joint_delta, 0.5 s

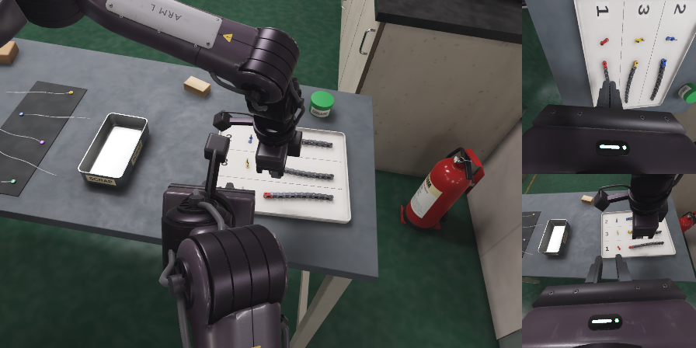R joints 61 22 -54 112 -71 -30 -86, 480 109 200, 38 65 -66, 87 -50 0, 24. L joints 107 22 -119 71 -68 14 101, 630 171 95, 17 2 -99, 61 78 12, 0. Torso joints 688. Camera 351 -202 688, 33 51 -80, 89 -45 8

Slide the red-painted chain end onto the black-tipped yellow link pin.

R500500500501500500501500 L426469511400458555576522
